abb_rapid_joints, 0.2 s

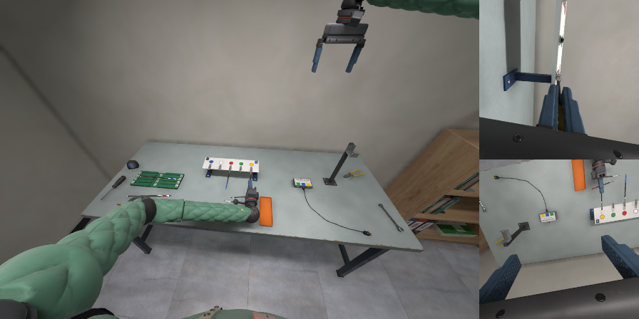R joints 124 47 -107 93 -67 97 -136, 800 -299 741, 0 0 -100, 0 100 0, 110. L joints 48 22 -98 90 -46 -82 13, 785 -34 120, 100 3 1, -1 -14 99, 5. Torso joints 915. Camera 150 -1 880, 74 3 -67, 4 -100 0
T_ROB_R: MoveAbsJ [124.1,46.7,-106.9,92.6,-67.2,97.4,-136.0], vmax, fine, tool0;
T_ROB_R: g_MoveTo 110.0;
T_ROB_L: MoveAbsJ [48.2,21.7,-97.7,90.2,-45.7,-81.7,12.6], vmax, fine, tool0;
T_ROB_L: g_MoveTo 5.4;
Set_torso [914.6];

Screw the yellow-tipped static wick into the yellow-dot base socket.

T_ROB_R: MoveAbsJ [124.1,46.7,-106.9,92.7,-67.2,97.3,-135.9], vmax, fine, tool0;
T_ROB_L: MoveAbsJ [53.3,20.8,-105.5,89.4,-44.2,-84.8,-12.8], vmax, fine, tool0;
T_ROB_L: g_MoveTo 0.2;
Set_torso [915.5];
